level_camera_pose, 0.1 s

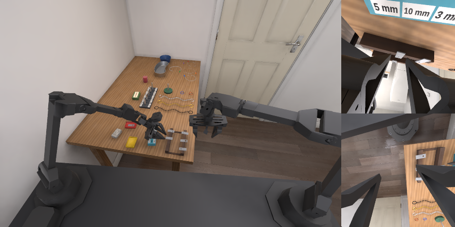R 153 543 410, 1 100 -1, -100 1 4, 66. L -35 679 509, 75 65 -14, 18 1 98, 28. Camera 730, 0 70 71, 100 0 0
R538636353501600499400501504066 L491670377575565486518501598028

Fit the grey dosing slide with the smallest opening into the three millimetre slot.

L491670377575564486518500598026
